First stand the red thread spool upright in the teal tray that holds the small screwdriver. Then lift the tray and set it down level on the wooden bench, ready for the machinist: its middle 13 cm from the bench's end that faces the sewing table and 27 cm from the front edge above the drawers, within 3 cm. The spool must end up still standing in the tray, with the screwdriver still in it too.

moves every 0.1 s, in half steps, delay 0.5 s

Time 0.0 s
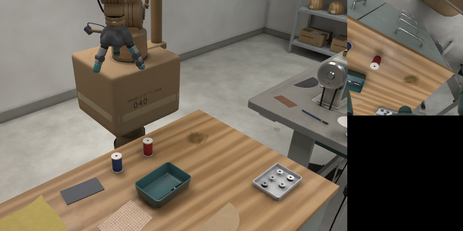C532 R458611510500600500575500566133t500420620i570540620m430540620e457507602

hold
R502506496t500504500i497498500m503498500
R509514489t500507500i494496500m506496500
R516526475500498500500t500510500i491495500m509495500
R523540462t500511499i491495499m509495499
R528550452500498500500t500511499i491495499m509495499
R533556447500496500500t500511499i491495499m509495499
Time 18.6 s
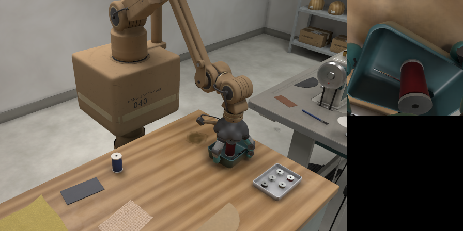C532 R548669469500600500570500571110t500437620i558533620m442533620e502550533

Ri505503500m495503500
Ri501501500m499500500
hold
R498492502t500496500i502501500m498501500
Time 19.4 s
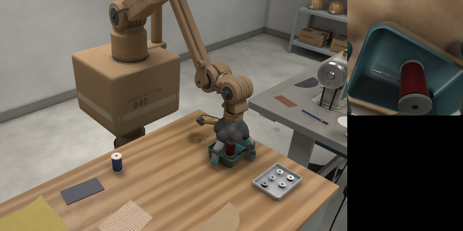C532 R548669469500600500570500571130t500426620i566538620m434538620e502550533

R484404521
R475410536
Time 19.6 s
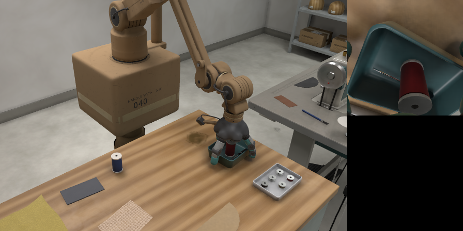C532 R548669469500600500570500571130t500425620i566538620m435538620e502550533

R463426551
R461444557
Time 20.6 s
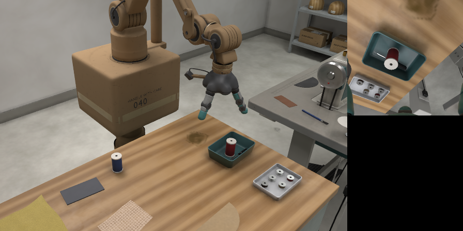C532 R538636483500600500570500571133t500420620i569540620m430540620e488524553

hold
hold
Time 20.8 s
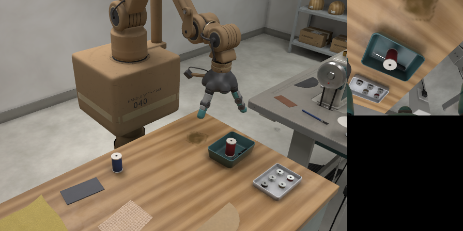C532 R538636484500600500570500571133t500420620i569540620m430540620e488523554

hold
hold
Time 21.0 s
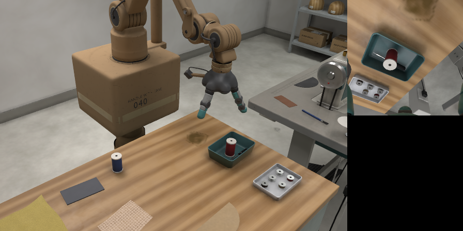C532 R538636484500600500570500571133t500420620i569540620m430540620e488523554

hold
hold
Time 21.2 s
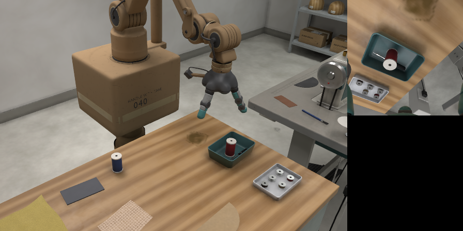C532 R538636483500600500570500571133t500420620i569540620m430540620e488523554

hold
hold
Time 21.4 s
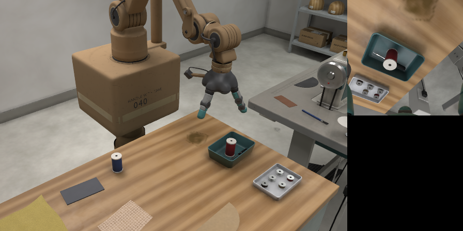C532 R538636483500600500570500571133t500420620i569540620m430540620e488523554

done
